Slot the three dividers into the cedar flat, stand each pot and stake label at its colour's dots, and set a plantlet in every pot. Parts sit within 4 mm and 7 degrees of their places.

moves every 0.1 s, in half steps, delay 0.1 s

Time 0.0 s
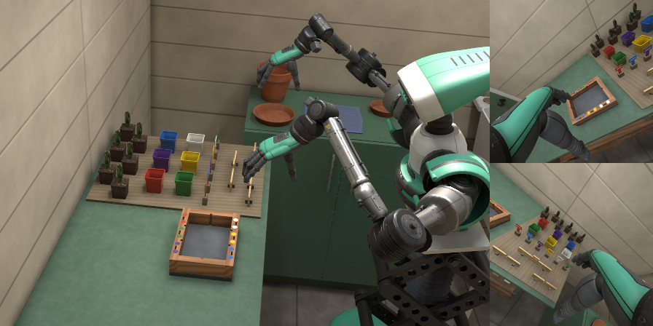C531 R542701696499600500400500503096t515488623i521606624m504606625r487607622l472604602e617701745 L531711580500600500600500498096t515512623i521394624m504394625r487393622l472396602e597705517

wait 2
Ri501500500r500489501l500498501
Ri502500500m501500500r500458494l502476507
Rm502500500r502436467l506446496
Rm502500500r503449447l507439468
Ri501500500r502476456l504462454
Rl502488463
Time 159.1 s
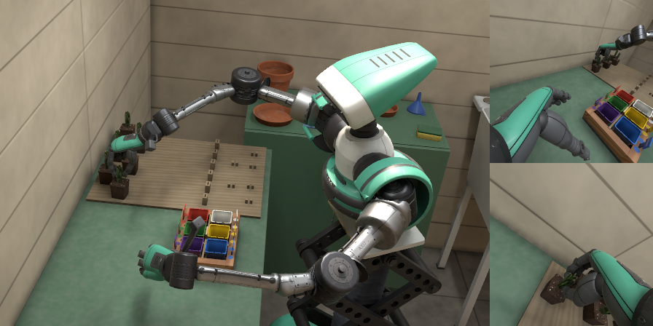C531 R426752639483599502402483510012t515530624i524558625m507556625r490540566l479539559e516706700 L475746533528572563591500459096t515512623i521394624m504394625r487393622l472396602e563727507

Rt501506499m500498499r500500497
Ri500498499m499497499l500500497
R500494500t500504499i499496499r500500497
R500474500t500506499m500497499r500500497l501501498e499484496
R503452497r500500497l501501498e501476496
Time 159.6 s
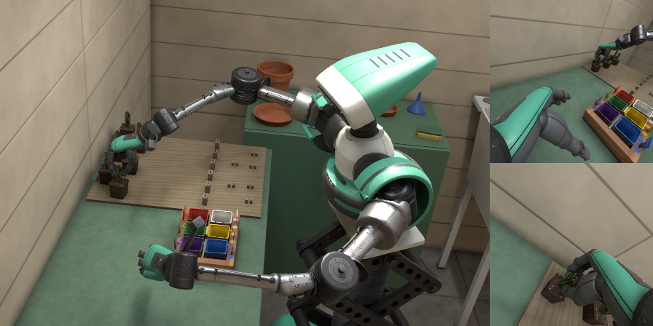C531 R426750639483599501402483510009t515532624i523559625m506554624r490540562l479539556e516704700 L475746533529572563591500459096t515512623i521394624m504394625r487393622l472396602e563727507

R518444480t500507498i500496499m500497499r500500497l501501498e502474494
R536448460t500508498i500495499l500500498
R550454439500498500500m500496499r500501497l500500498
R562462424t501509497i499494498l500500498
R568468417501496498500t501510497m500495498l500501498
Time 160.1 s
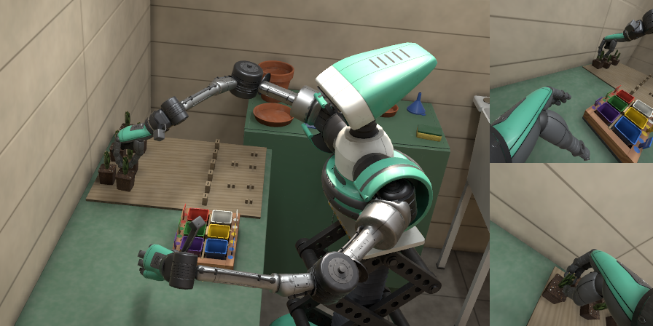C531 R434738629483598501402483509008t514533624i524558625m506554625r490541558l479540553e516699698 L475746533528572563591500459096t515512623i521394624m504394625r487393622l472396602e563728506

R569472415r499501498e494474461
R568476417500498500500m499496498e494474455
R568476417500498500500e493476448
R571480416501496498500r500502499l500501499e494482446
R571482416501496498500e495482441
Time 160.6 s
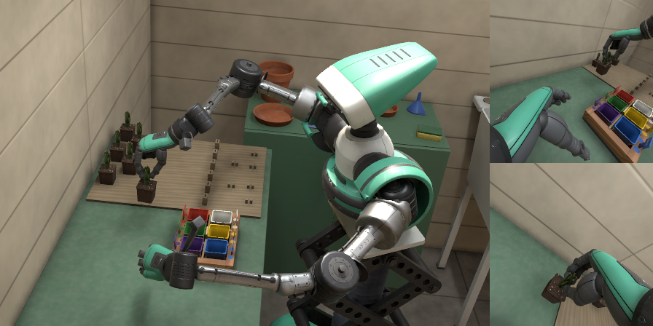C531 R452731606483599501402483506007t514533624i524558625m506553625r490542556l478541551e514694687 L475746533528572563591500459096t515512623i521394624m504394625r487393622l472396602e563727507

R569484415e497486437
R569484415500496500500e500486432
R571488416e504486431
R571490416500496500500e508486425
R571498416e511492422
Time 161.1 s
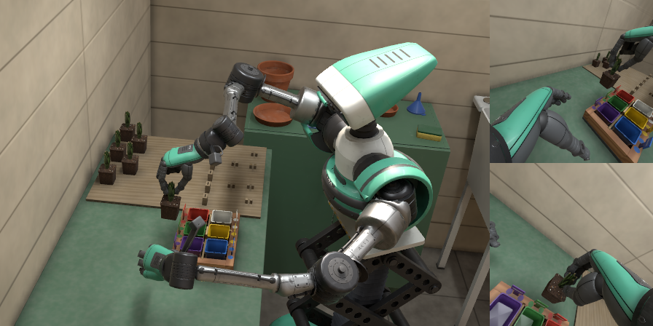C531 R470728583483599500401483503007t514533624i524558625m506553625r490543556l478542551e513689670 L475746533529572563591500459096t515512623i521394624m504394625r487393622l472396602e563727507

R566506418498498499500e514494425
R549526441498498499500
R528536466
R511526489
R502508499
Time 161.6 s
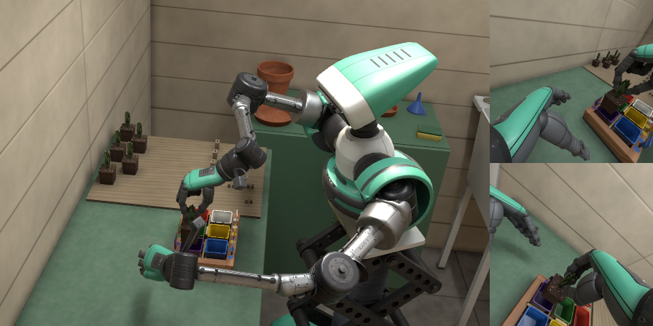C531 R483733567484599500401484502007t514533624i524558625m506553625r490543556l478542551e515690653 L475746533528572563591500459096t515512623i521394624m504394625r487393622l472396602e563727507

hold
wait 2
R500500500
hold
R500500500
hold
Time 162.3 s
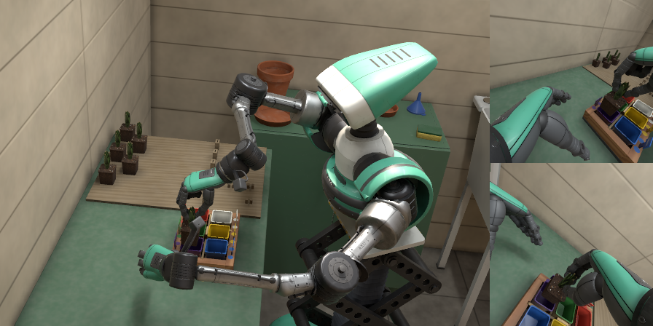C531 R483734567484599499401484501007t514533624i524558625m506553625r490543556l478542551e515690653 L475746533528572563591500459096t515512623i521394624m504394625r487393622l472396602e563727507

hold
R503504503497496497500
R507512504495494495500
R505526505495494496500
R501540502
R500550500
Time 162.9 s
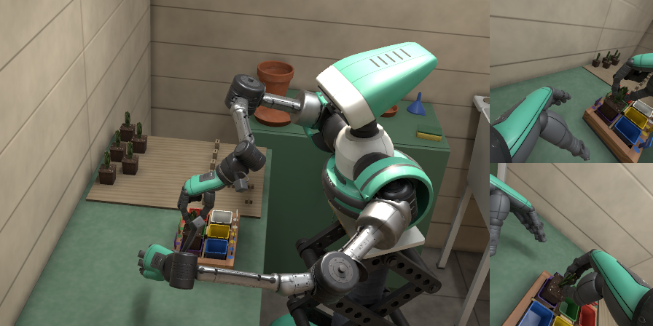C531 R484738567486599496401486498007t514533624i524558625m506553625r490543556l478542551e514692656 L475746533528572563591500459096t515512623i521394624m504394625r487393622l472396602e563727507

R500552500
R500546500e497516497
R500538500e499508496
R502520501e499506496
hold
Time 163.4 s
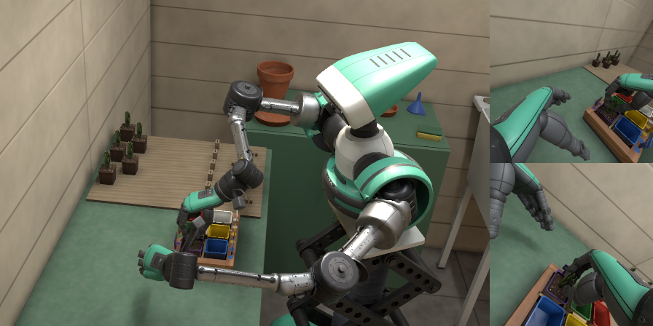C531 R484750567486599496401486498007t514533624i524558625m506553625r490543556l478542551e513697655 L475746533528572563591500459096t515512623i521394624m504394625r487393622l472396602e563727507

hold
R500502500
Rt501507498i499495498m500497499
Rt500502500i500498500m500499500
R500500500t500499500i500501500m500501500
Rt500499500i500501500m500501500
Rt500498500i500502500m500502500
Rt500498500i500503500m500503500
Rt500494500i500506500m500508500r500499501l500499501
Rt501490500i500510500m500515500r500499502
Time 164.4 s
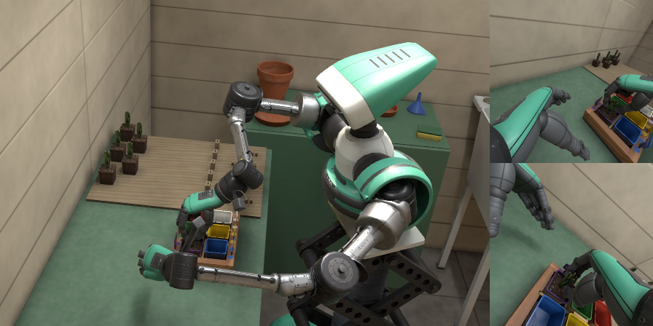C531 R484751567486599496401486498012t514531624i524561625m506555625r490543556l478542551e513698655 L475746533528572563591500459096t515512623i521394624m504394625r487393622l472396602e563727507

Rt501492500r500498506l501498505
Rt501496500i499506500m500509500r500499504l501499504
R500494500r500497504l501499506
R500472500r500499505l500499504
R499450502l500499504
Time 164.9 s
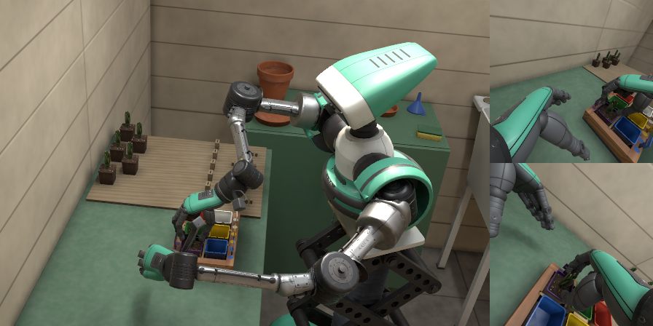C531 R484750567486599496401486498034t515522624i524571625m506571625r490541561l479540556e513698655 L475746533528572563591500459096t515512623i521394624m504394625r487393622l472396602e563727507

R499438504r500501503l500500502
R495438509
R472454536502502501500r500500501e499480533
R447470564502504501500e495486557
R434484583e492496575
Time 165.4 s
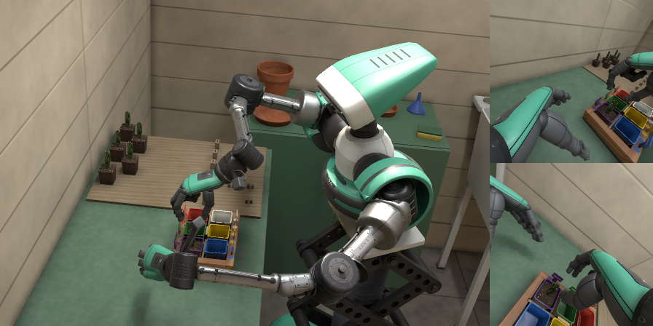C531 R480736573486599497401486499034t515522624i523571625m506571625r490540566l478539560e513692663 L475746533528572564591500459096t515512623i521394624m504394625r487393622l472396602e563727507

R431488587500502500500e495498578
R430496589502504501500
R430492589
R430498589502502501500
R430498589502504501500e508508562
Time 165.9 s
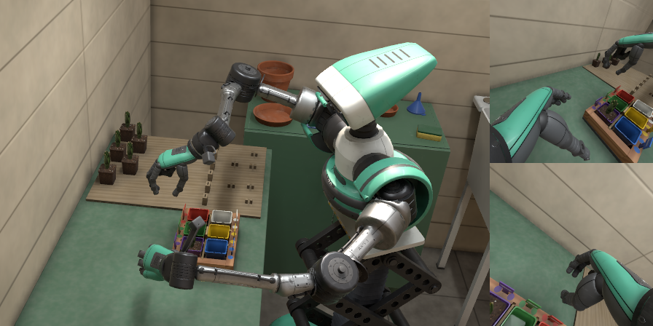C531 R463733594485599497401485501034t515522624i523571625m506571625r490540566l478539560e512693679 L475746533528572563591500459096t515512623i521394624m504394625r487393622l472396602e563728506

R430500589e509508556
R431500587501504502500e511510553
R430504589e510516548
R429502586499504502500e511512542
R428504588e511508536
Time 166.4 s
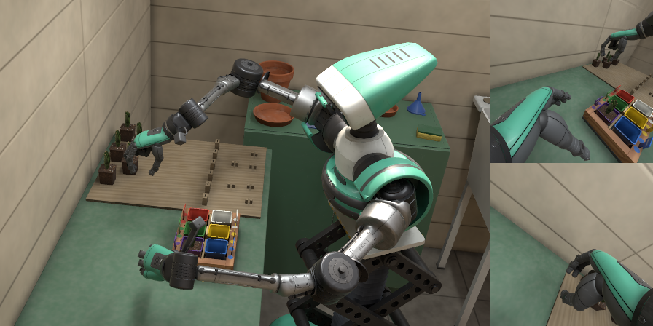C531 R442734621485599499401485504034t515522624i523571625m506571625r490540566l478539560e516697696 L475746533528572563591500459096t515512623i521394624m504394625r487393622l472396602e563728506

R430504589501502502500
R432508589501504502500
R431508587501504502500
R429512586
R434516583501502502500
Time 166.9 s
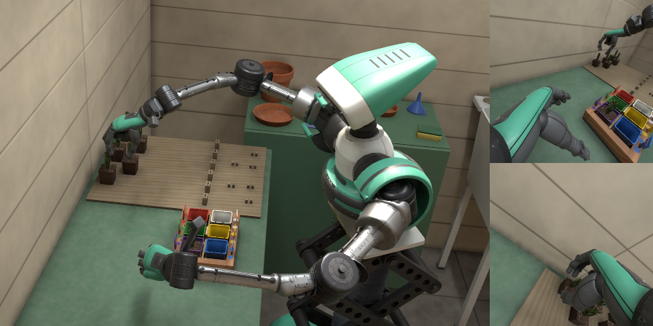C531 R423736645484599501402484507034t515522624i523571625m506571625r490540566l478539560e517701702 L475746533528572563591500459096t515512623i521394624m504394625r487393622l472396602e563728506

R449526565501504502500e499510502
R465530544
R484520521
hold
hold
